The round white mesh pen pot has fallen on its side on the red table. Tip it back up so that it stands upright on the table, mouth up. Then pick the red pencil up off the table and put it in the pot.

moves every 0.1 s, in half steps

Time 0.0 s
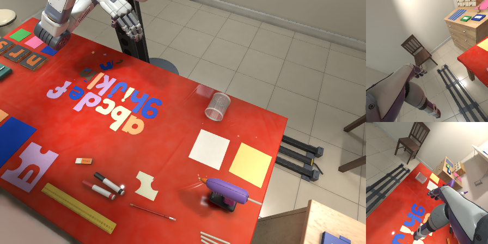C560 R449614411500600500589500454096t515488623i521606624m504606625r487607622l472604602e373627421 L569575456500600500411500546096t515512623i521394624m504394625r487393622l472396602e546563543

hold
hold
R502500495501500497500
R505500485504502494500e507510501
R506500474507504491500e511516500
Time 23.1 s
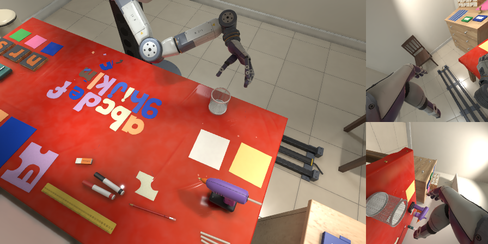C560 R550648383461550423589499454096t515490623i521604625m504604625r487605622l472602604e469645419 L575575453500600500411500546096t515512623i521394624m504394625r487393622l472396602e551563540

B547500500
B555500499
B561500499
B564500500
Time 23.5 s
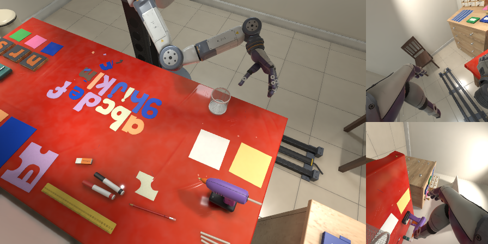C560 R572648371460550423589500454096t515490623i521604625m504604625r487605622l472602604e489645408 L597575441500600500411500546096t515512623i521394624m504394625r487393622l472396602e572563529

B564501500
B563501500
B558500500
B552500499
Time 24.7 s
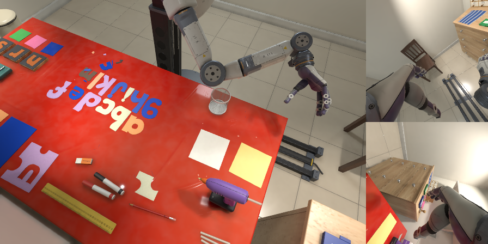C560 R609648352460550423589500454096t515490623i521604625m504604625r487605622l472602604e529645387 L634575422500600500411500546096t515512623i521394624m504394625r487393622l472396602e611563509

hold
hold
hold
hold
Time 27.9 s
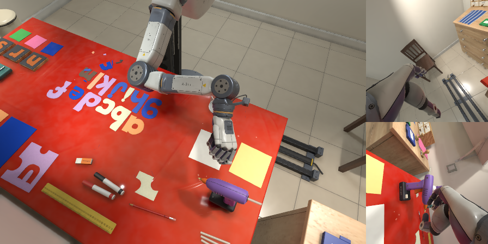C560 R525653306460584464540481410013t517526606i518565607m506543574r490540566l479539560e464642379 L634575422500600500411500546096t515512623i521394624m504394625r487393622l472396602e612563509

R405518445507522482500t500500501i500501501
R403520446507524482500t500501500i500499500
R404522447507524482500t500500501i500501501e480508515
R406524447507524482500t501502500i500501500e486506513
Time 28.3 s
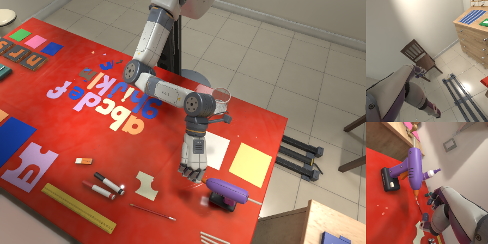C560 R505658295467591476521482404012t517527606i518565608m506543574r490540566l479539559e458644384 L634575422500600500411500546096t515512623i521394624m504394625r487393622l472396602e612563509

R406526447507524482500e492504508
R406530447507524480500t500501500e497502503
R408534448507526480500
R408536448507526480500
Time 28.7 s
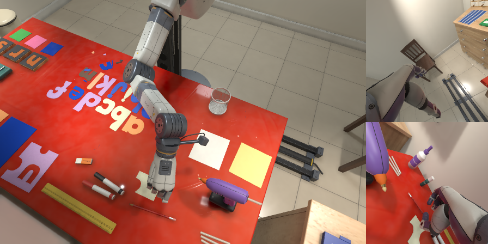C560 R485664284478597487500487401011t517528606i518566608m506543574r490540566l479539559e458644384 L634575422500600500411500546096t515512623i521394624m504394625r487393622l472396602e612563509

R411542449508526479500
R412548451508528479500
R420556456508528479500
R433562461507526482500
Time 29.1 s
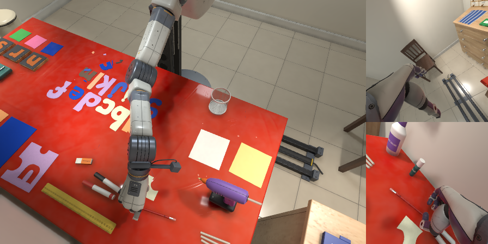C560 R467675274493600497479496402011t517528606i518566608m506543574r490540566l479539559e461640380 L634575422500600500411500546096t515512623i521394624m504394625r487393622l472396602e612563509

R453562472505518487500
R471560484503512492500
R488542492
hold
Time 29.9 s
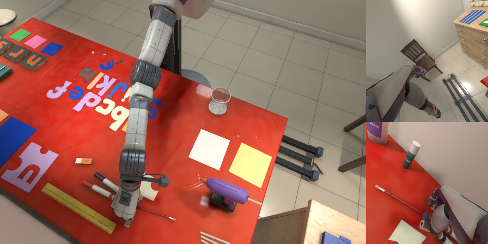C560 R460687270500600500470500405011t517528606i518566608m506543574r490540566l479539559e466637376 L634575422500600500411500546096t515512623i521394624m504394625r487393622l472396602e612563509

R515494509500496500500
R517500510500496500500
R512510508500496500500
R506514504
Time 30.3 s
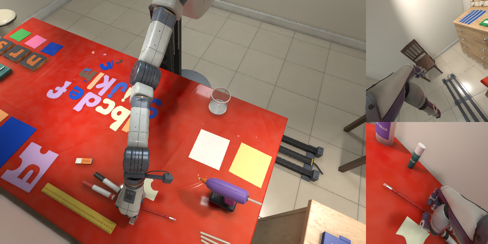C560 R463687272500600500472500404011t517528606i518566608m506543574r490540566l479539559e465640378 L634575422500600500411500546096t515512623i521394624m504394625r487393622l472396602e612563509

hold
hold
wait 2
R500502500
R500506500
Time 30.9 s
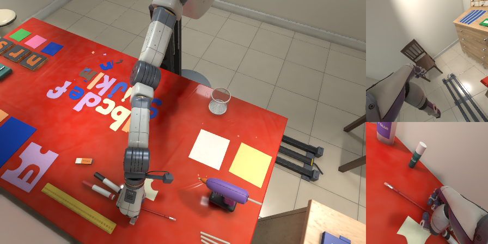C560 R463688272500600500473500404011t517528606i518566608m506543574r490540566l479539559e465640378 L634575422500600500411500546096t515512623i521394624m504394625r487393622l472396602e612563509

R500508500
R500510500
R500512500
R500512500
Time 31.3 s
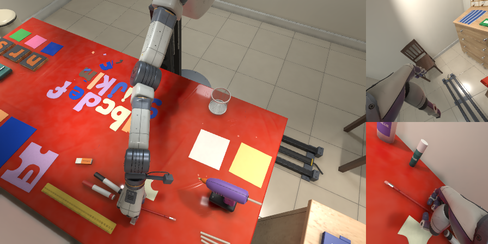C560 R463691272500600500473500404011t517528606i518566608m506543574r490540566l479539559e465640378 L634575422500600500411500546096t515512623i521394624m504394625r487393622l472396602e612563509

R500512500
R500512500
R500510500
R501500502
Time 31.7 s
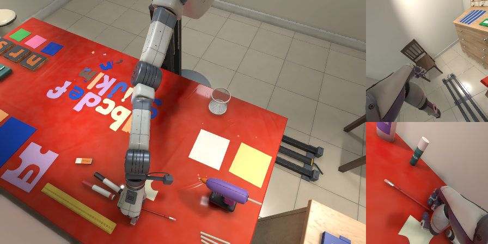C560 R463692272500600500472500404011t517528606i518565607m506543574r490540566l479539559e466640378 L634575422500600500411500546096t515512623i521394624m504394625r487393622l472396602e612563509

hold
hold
hold
R500500500
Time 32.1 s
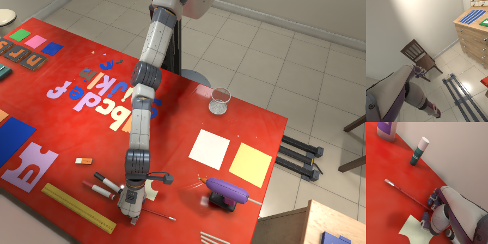C560 R463692272500600500472500404011t517528606i518565607m506543574r490540566l479539559e466641378 L634575422500600500411500546096t515512623i521394624m504394625r487393622l472396602e612563509

hold
Rt500505500i500495501
hold
Ri500495500
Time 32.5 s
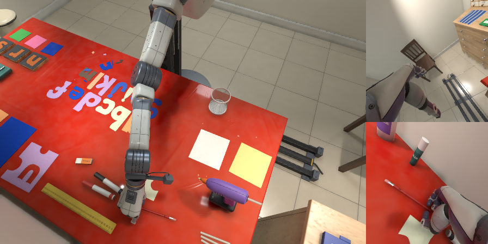C560 R463692272500600500472500404006t517532607i518562608m506543574r490540566l479539559e466641378 L634575422500600500411500546096t515512623i521394624m504394625r487393622l472396602e612563509

Ri501495500
Rt500501500i500495500
Rt500502500i500495500
Rt500503500i500495500
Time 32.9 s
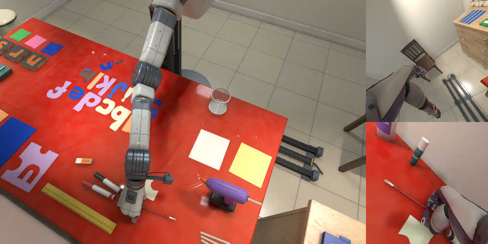C560 R463692272500600500472500404001t517534607i518557608m507543574r490540566l479539559e466641378 L634575422500600500411500546096t515512623i521394624m504394625r487393622l472396602e612563509

Rt500503500i500495500
Rt500503500i500495500
Rt500500499i500499499
Rt501502497i501497497m500500498r500500498l500500498
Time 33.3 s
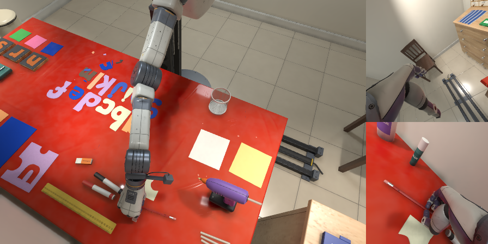C560 R463692272500600500472500404000t517535607i519554608m507543574r490540566l479539559e466641378 L634575422500600500411500546096t515512623i521394624m504394625r487393622l472396602e612563509

Rt501503497m500500497r500500497
Rt501504498i501496498m500500497r500500497l500500497
R500502500t500504499i500497499m500500497r500500497
Rm500500497r500500497l501501498
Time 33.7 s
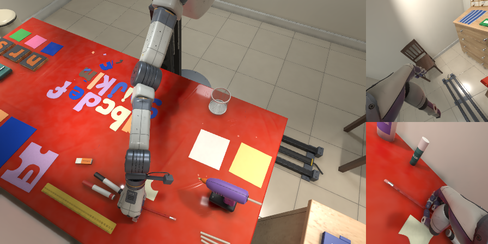C560 R463692272500600500472500404000t518536605i519553607m507543571r490540562l479539556e466641378 L634575422500600500411500546096t515512623i521394624m504394625r487393622l472396602e612563509

Rm500500497r500500497l501501498
Rm500500497r500500497l500501498
hold
R500504500i501496498m500500497r500501498l500501498
hold
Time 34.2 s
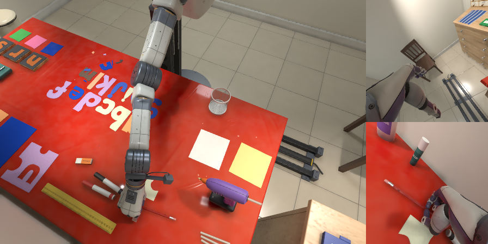C560 R463692272500600500473500404000t518536606i519553608m507544566r491540559l479541553e466641378 L634575422500600500411500546096t515512623i521394624m504394625r487393622l472396602e612563509

hold
R500494500m500501499r499502499
R500482500
R501466502
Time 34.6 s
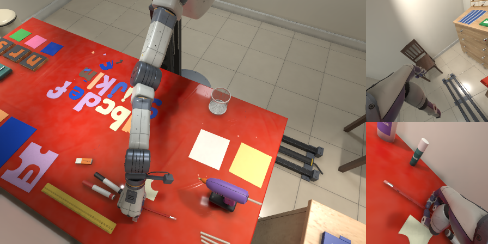C560 R463691272500600500473500404000t518536606i519553608m507544564r490542557l479541552e465641378 L634575422500600500411500546096t515512623i521394624m504394625r487393622l472396602e612563509

R502450506499496503500
R508428509498488510500
R514412513499482518500
R524404525499476522500
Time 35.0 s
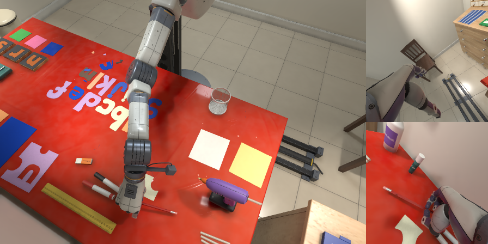C560 R465676274493600498480497402000t518536606i519553608m507544564r490542557l479541552e461640380 L634575422500600500411500546096t515512623i521394624m504394625r487393622l472396602e612563509

R530408535497474523500
R538414543498472525500
R542424547498472527500
R546432552498470527500
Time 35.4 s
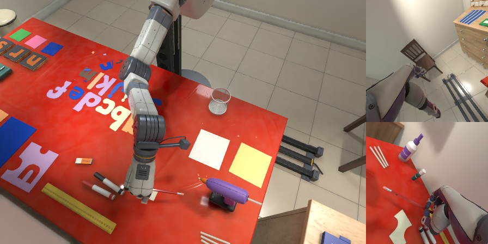C560 R471659281478597494498493400000t518536606i519553608m507544564r490542557l479541552e455639383 L634575422500600500411500546096t515512623i521394624m504394625r487393622l472396602e612563509

R548438558498470525500
R554444562499470524500
R558448565499472524500e480488504
R561454567498472525500
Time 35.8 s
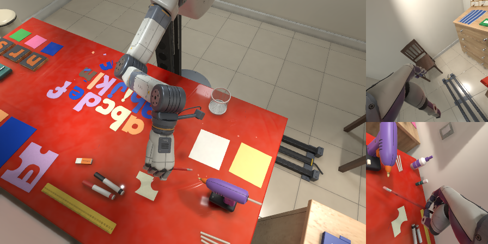C560 R481646293462591485521492403000t518536606i519553608m507544564r490542557l479541552e450638385 L634575422500600500411500546096t515512623i521394624m504394625r487393622l472396602e612563509

R562460569498472527500
R565462572498472527500
R567464576498470525500
R570472577499472524500e496472486
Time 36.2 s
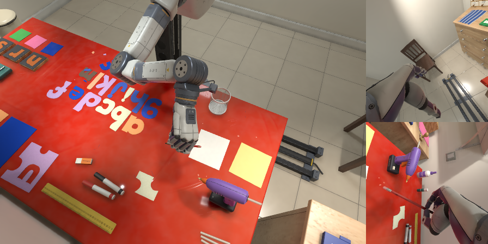C560 R494637308450582473542496409000t518536606i519553608m507544564r490542557l479541552e448635384 L634575422500600500411500546096t515512623i521394624m504394625r487393622l472396602e611563508

R573474580500472526500e501462478
R572480582498472527500e504450472
R575482585498472525500
R575488585499472524500
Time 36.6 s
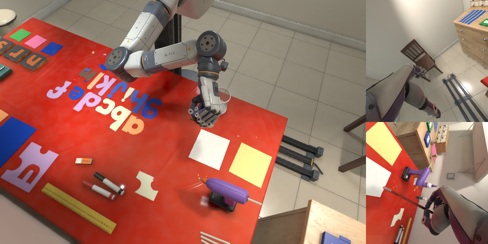C560 R511631327441569458562505422000t518536606i519553608m507544564r490542557l479541552e449625378 L634575422500600500411500546096t515512623i521394624m504394625r487393622l472396602e612563509

R573490584499472522500
R568494580499474522500
R561496572500478520500
R558500571500480520500e564304471
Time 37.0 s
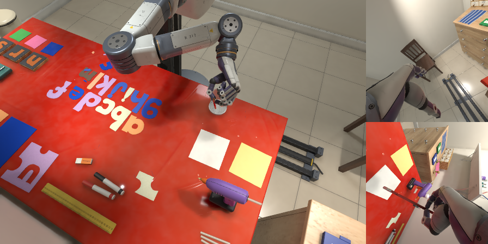C560 R526629343440558445574515435000t518536606i519553608m507544564r490542557l479541552e456601369 L634575422500600500411500546096t515512623i521394624m504394625r487393622l472396602e612563509

R562504580498478520500e602308485
R571512590499474522500e634342498
R572516589499474522500e650376510
R555516568501480517500e622424516
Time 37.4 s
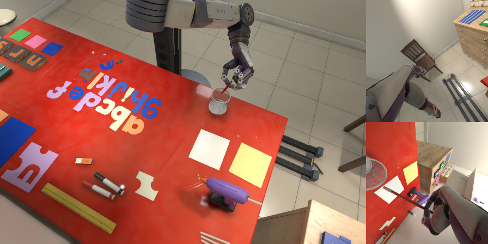C560 R540631361442547433581527448000t518536606i519553608m507544564r490542557l479541552e483565368 L634575422500600500411500546096t515512623i521394624m504394625r487393622l472396602e611563508

R527508534e559470510
R505502507
hold
hold
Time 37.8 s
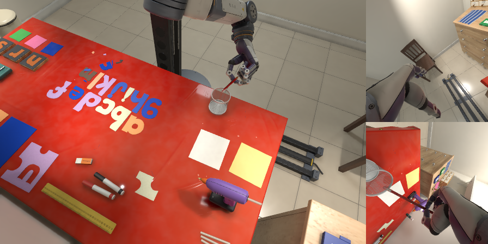C560 R543632365443545431582530452000t518536606i519553608m507544564r490542557l479541552e490562369 L634575422500600500411500546096t515512623i521394624m504394625r487393622l472396602e612563509

hold
hold
R502498499t501502499
hold
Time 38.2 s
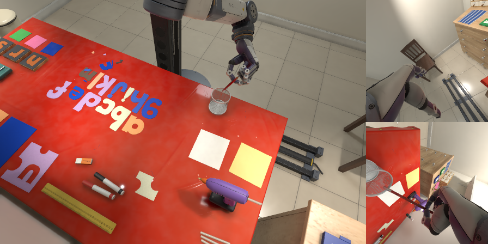C560 R543632365443545431582530452000t518536606i519553608m507544564r490542557l479541552e490562369 L635575422500600500411500546096t515512623i521394624m504394625r487393622l472396602e612563509

hold
hold
R498540510
R493578518e560510498
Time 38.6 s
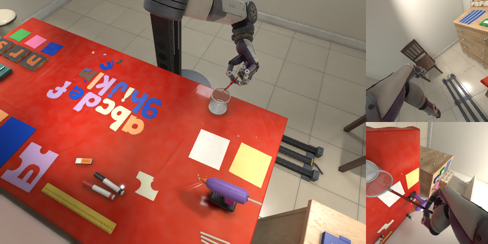C560 R543634366443546432582530451000t518536606i519553608m507544564r490542557l479541552e492562369 L634575422500600500411500546096t515512623i521394624m504394625r487393622l472396602e612563509

R493588518e575508503
R497576512e564516501
R497562508
R495550504
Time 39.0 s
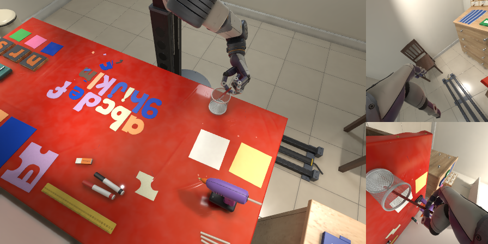C560 R542650368443545431582530451000t518536606i519553608m507544564r490542557l479541552e506566369 L635575422500600500411500546096t515512623i521394624m504394625r487393622l472396602e611563509

R496540502
R498532501
R500518500
hold
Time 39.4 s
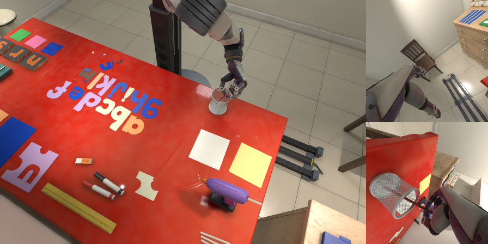C560 R542658369443545431582530452000t518536606i519553608m507544564r490542557l479541552e510570368 L634575422500600500411500546096t515512623i521394624m504394625r487393622l472396602e611563509

hold
hold
hold
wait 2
R498500501
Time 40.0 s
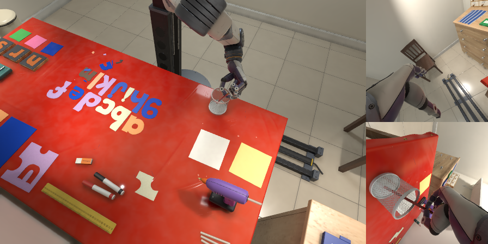C560 R542658369443545431582530452000t518536606i519553608m507544564r490542557l479541552e510570368 L634575422500600500411500546096t515512623i521394624m504394625r487393622l472396602e611563509

hold
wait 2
R503500501t500501500i500498499
R503498503t500499500i500499500
R504496505t500498500i500502500
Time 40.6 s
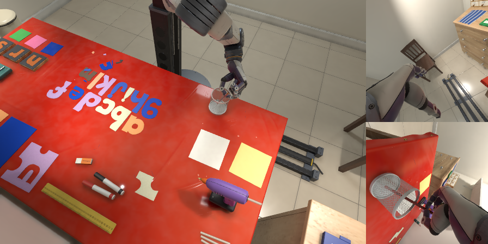C560 R542658369443545431582530452000t518536606i519553608m507544564r490542557l479541552e510570368 L634575422500600500411500546096t515512623i521394624m504394625r487393622l472396602e611563509

R505494507t500495501i500505500
R505490507t500490500i499514500m500499502r500500502l500499502
R506480508t498480503i498520500m500499505r500498503
R513466516t498483510i496528513m500500506r500497504l501498503
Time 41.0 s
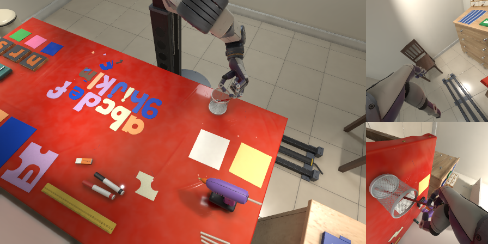C560 R543655370443545431582530452016t518524607i518566608m507544567r490542559l478541554e511568369 L634575422500600500411500546096t515512623i521394624m504394625r487393622l472396602e611563509

R521450524t499478517i497533518m500500506r500499503l501498503
R527434534t501471513i499530512m499500505r500500502l501499503
R532422539r500500502l500500502
R532414539t498487499i500506498r500499503l500500502
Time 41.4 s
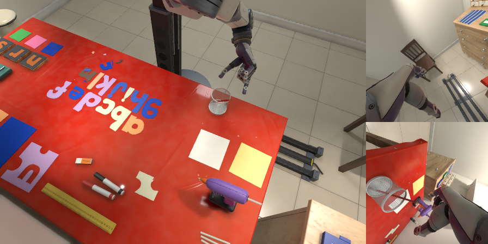C560 R548642377443546431582530452066t517492624i516603625m506543573r490540563l479539557e512560373 L634575422500600500411500546096t515512623i521394624m504394625r487393622l472396602e611563508

R530410535t498496499m500500501r500500502l500500502
R526408530r500500502e491452525
R520412526e485460521
R511446515r500500501
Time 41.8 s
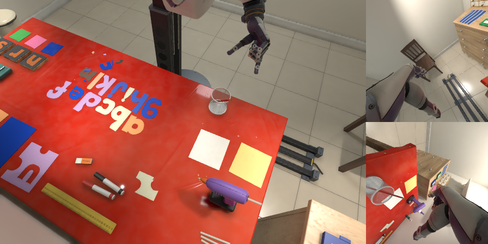C560 R553625383443546431582530452070t515488623i515603625m506543574r490540565l479539559e510550379 L634575422500600500411500546096t515512623i521394624m504394625r487393622l472396602e612563509

R504480505
hold
hold
hold
